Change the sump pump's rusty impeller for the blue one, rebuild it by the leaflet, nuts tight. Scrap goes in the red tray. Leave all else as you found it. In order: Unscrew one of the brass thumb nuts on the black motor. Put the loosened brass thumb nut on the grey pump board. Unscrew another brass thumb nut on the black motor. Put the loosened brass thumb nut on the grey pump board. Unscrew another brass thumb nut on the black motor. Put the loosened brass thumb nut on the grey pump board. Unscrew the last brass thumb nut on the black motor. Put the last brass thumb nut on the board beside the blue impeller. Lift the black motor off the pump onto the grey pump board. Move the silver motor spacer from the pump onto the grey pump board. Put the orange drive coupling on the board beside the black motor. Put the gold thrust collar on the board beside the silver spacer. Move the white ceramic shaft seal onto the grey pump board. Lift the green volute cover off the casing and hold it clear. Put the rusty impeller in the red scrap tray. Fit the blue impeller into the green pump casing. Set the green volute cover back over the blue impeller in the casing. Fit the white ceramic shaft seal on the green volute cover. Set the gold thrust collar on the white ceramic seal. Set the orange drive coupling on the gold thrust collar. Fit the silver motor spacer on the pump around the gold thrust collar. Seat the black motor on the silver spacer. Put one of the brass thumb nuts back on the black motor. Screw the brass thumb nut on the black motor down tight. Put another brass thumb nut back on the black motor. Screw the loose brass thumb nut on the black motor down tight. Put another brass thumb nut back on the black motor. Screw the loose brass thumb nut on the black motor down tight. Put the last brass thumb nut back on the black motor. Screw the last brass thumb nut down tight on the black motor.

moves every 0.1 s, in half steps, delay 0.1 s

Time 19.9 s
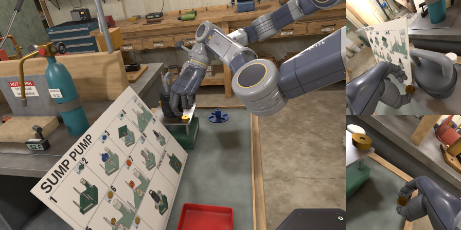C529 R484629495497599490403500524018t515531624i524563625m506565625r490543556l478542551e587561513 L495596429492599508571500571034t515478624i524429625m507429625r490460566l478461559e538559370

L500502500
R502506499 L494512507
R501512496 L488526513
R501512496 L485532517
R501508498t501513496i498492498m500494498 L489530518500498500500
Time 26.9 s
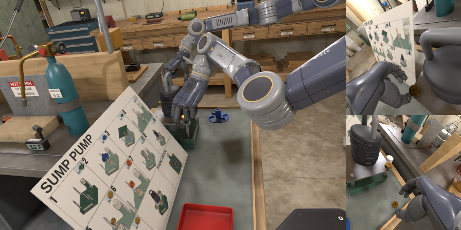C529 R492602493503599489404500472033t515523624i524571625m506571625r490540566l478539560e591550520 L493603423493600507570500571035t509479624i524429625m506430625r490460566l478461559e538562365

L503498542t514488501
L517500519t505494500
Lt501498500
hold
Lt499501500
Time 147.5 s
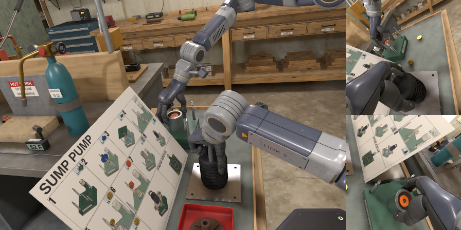C529 R485614446500600501411501455053t517512625i525580625m507580625r490543556l478542551e561527505 L511615386500600500535500406069t515496625i524412625m506412625r490460566l479461559e571582308

Rt500497500i500504500m500504500 Lt500482500i499511500m500510499r500500499l500500499
R502496499t499489499i500511500m500511500r500499502l501498502 Lt502462494i498520498m500520496r500500497l500500497
R502474499t499492499i499508500m500508500r500498506l500499503 Lt504449486i498527496m500526493
R506448500500504500500t499506500i499494500m500494500r500498509l501498508 Lr500500497l501500497
R520436502500514500500t499513501i499488500m500488500e509442505 Lt504450486i498528496m499527493r500500497
R539442501502524499500t499513501i499489500m500488500e515432506 Lr500500497l501499498
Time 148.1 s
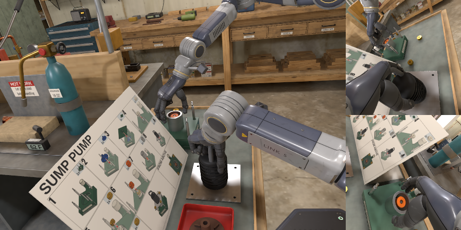C529 R485608446500600501410501456066t516506624i524587626m507587625r490541562l478540555e562524506 L511615385500600500535500406064t515492625i524414625m506414625r490460563l479461556e571582308

R561476505503530497500t500510500i500490500m500495500e515456506 L502496499r500500497l500500498
R573514506503532497500t500507500i500495500m500495500e515494513 L502492499
R577534505501534498500t500503500i500496500m500495500e514522516 L502488501r500499497l500500498
R577540505501534498500t500503499i500497499m500497499e513538518 L502480501
R576540505502534499500t501517496i499490498m499492498r500500498l500500498e507544512 L502468501
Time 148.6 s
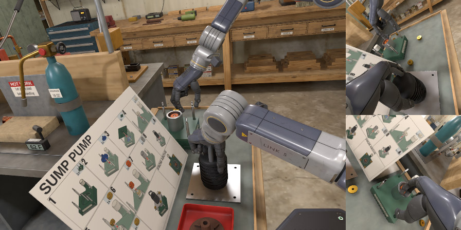C529 R501605448503600502402503482036t515521625i524573626m507573625r490541566l479539560e567516509 L511615385501600500535499406063t515492625i524414625m506414625r490460559l479460553e571582308

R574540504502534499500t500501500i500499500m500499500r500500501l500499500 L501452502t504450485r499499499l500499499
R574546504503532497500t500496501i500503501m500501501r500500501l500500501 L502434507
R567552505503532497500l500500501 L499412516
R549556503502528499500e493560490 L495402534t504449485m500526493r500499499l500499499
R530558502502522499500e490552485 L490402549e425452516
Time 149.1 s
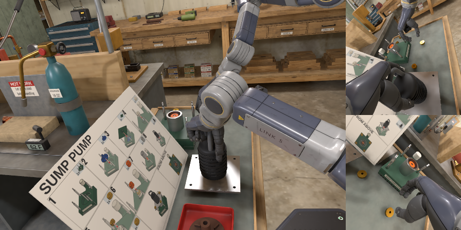C529 R522619449506600503402505517033t515523624i524571626m506571625r490540566l479539560e568535511 L510601388500600500535500406063t515493625i525414626m505416625r490458557l478459551e561575308

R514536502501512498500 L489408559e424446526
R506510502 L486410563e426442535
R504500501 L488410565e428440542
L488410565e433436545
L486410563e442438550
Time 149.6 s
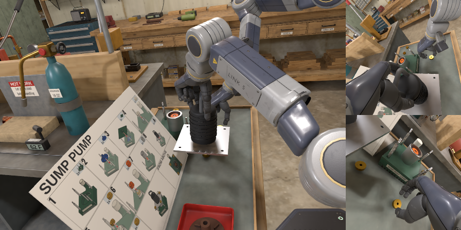C529 R524626450507600503403506524033t515523625i524571626m506571625r490540566l479539560e568539510 L506581403501600500535500406062t515492625i526414626m505417625r490458556l478458551e545563316

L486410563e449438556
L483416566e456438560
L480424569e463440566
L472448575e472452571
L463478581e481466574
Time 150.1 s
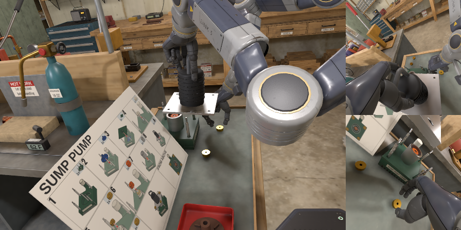C529 R524626450507600503403506524033t515523625i524571626m506571625r490540566l479539560e568539510 L501561421501600500535499406062t515492625i526414626m505417625r490458556l478458551e532546332

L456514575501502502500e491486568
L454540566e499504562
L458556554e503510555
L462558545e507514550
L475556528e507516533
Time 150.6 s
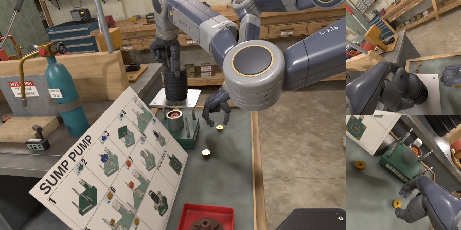C529 R524626450507600503403506524033t515523625i524571626m506571625r490540566l479539560e568539510 L489568442501600500534500406062t515492625i526414626m505417625r490458556l478458551e529543351

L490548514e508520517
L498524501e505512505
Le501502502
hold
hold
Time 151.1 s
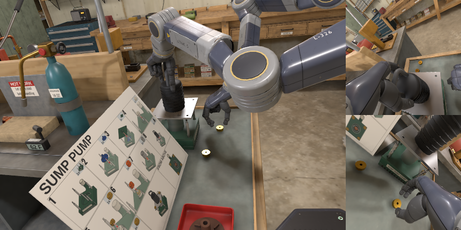C529 R524626450507600503403506524033t515523625i523571626m506571625r490540566l479539560e568539510 L485580446500600501535501406062t514492625i526414626m505417625r490458556l478458551e531548356

hold
hold
L504502499t502473497i498514499m501512498
L502500499t500501500i500501500m500501500
Lt500501500i500498500m500498500
L502500499t500502500i500497500m500497500
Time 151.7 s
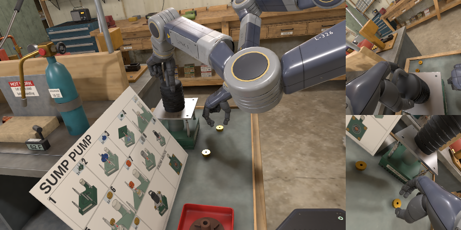C529 R524626450507600503403506524033t515523625i524571626m506571625r490540566l479539560e568539510 L485580446500600501534501406065t514495625i526413626m505416626r490458556l478458551e531548356

Lt500502500i500496500m500496500
Lt501507499i500492500m500493500r500501502l500501501
Lt501512499i499487500m501488500r500503503l501503503
L503502497t501507500i498491500m501492500r500501506l501502505
L509512498t501501500i498499499r500501504
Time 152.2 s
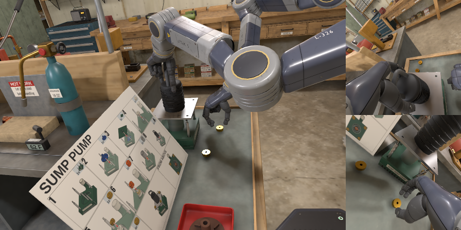C529 R524626450507600503403506524033t515523625i524571626m506571625r490540566l479539560e568539510 L485580447500600500534501406083t514503624i526402626m505407626r490459558l478460552e531547356

L513524499t500494501i499503500m501504500r500500506l500500506
L511520499t500494500i500504499
Lt500495500i500504500m500504500
L503500497t500496500i500505500m500504500
Lt500496500i500505500m500504500
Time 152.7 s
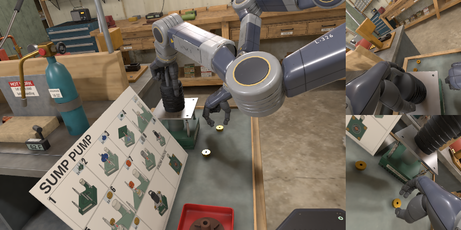C529 R524626450507600503403506524033t515523625i524571626m506571625r490540566l479539560e568539510 L487584447500600500534500406079t515500625i524404625m506408626r490460565l478461560e531550356

Lt500496500i500505500m500505500
Lt500496500i500505500m500505500
Lt500496500i500505500m500500499
Lt500501500i500505500
Lt500499500i500501500m500501500
Lt501479499i499510500m500511499r500500499l501500499
Lt503458492i498520498m500521496r500500497l501500497
Lt504445484i498528496m499527493
